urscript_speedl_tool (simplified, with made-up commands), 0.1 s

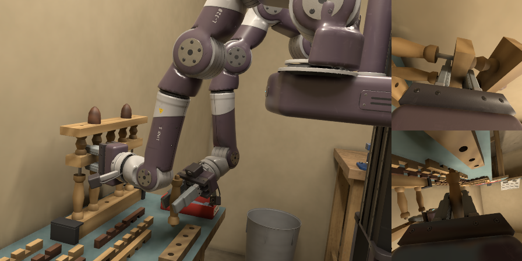R -32 279 764, -60 43 -68, 75 1 -66, 28. L -262 192 815, -85 -1 52, -1 -100 -3, 28. Base. Camera 382, 1 13 99, 100 -9 0

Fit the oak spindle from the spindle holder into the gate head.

right: speedl(in_tool([-0.003, -0.245, -0.010, 0.85, 0.00, 0.43]), a=5)
right: rq_move(206)
left: speedl(in_tool([0.000, 0.000, 0.000, 0.00, 0.00, 0.00]), a=5)
left: rq_move(255)
set_base([0.000, 0.000, 0.00])
